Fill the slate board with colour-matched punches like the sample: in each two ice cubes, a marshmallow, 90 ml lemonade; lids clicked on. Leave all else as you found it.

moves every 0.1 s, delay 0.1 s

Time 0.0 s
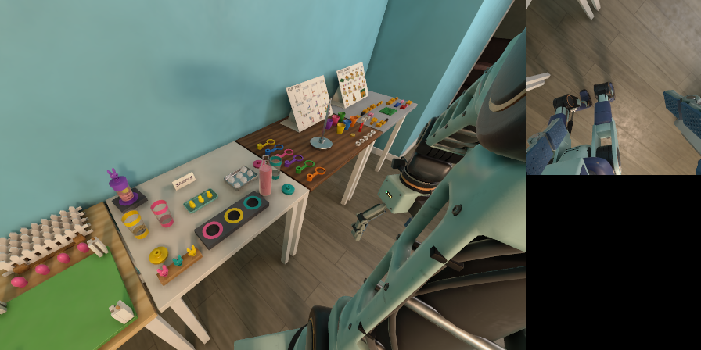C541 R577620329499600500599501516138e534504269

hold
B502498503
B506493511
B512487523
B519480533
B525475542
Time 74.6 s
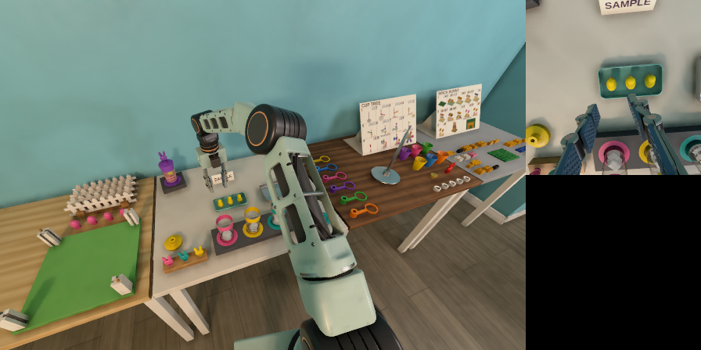C541 R453652406500600500587500548046e506553342

R499531502501513500500
R500522500501509501500
R500511500
R500503500500501500500
hold
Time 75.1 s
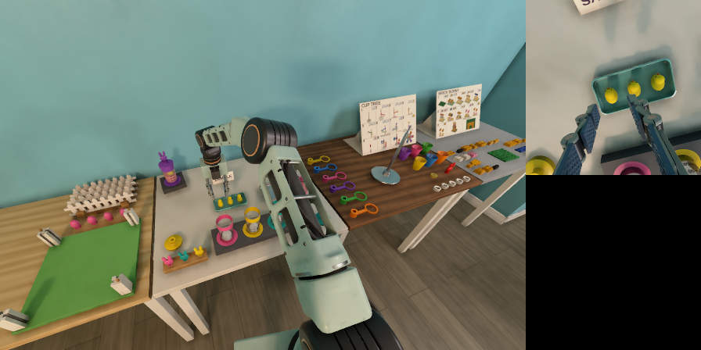C542 R453665407500600500595500532046e503560344

hold
R500509501500500500484
R499518501500499500500
R499524501
R499522501
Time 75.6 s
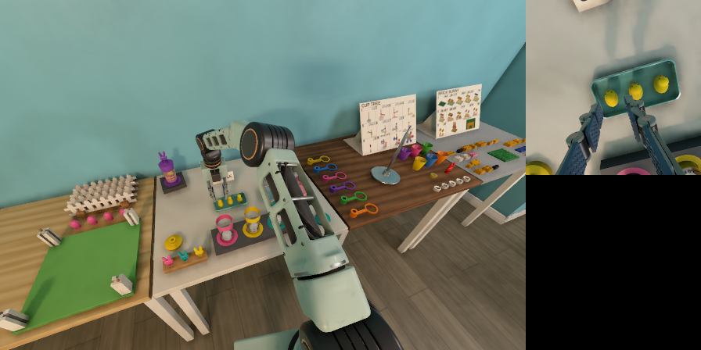C542 R453670407500600499594500533031e502563345

R500520500e502513505
R500516500e502510504
R501510500
hold
hold
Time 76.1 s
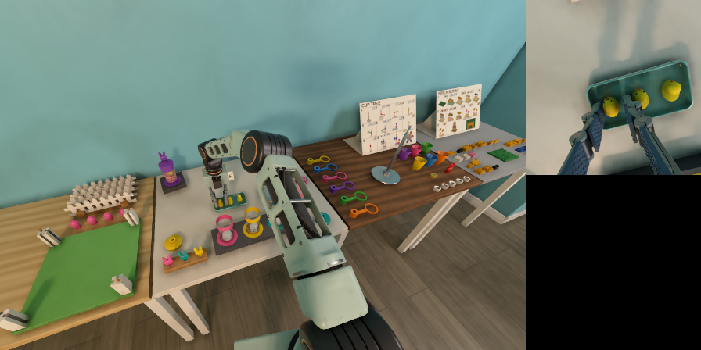C541 R453678408500600500594500533030e502569347

hold
R500500500500500500490
R500501500
hold
R500502500
hold
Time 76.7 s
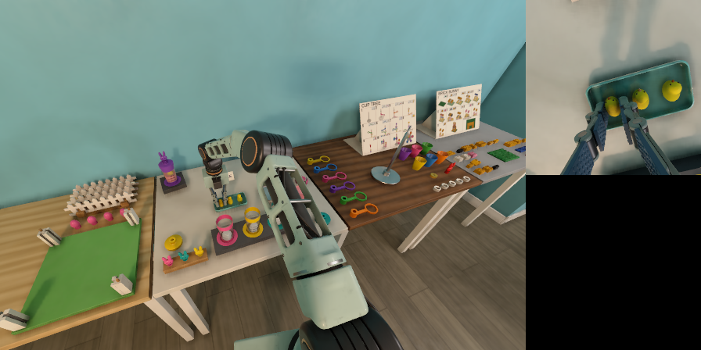C541 R453678408500600500594500533020e502569347

hold
hold
R500488500
R500476500
R500464500
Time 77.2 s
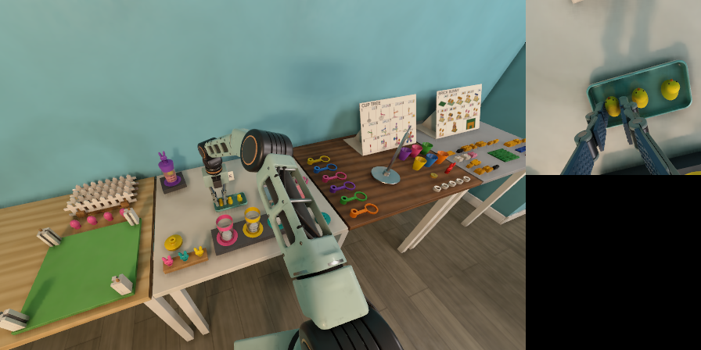C542 R453674408500600500594500533020e503566346

R500459498
R502456493
R504457485500499500500
R508460476500497500500
R511464466499496500500
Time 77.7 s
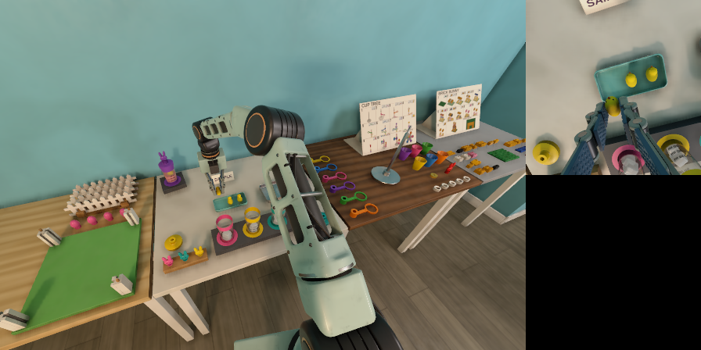C542 R454653403500600501594500534020e506553341

R512471459499495500500
R514477454499495500500e521460473
R515485451499495500500e520464472
R515491450499495500500e516468471
R514499452499495500500e512475474
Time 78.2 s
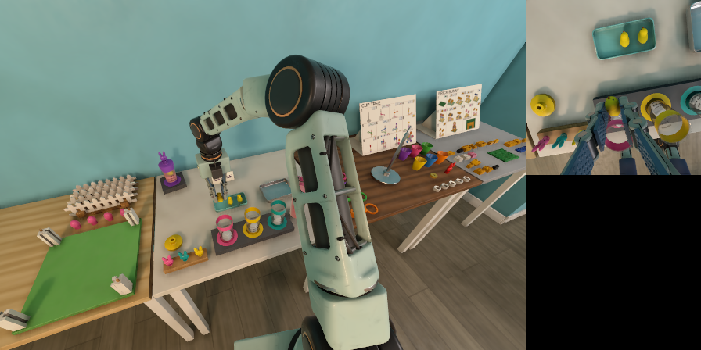C541 R462641377499600501590500543020e517527324

R513507457499496499500e509482479
R508515472
R504519487
R501514496
hold
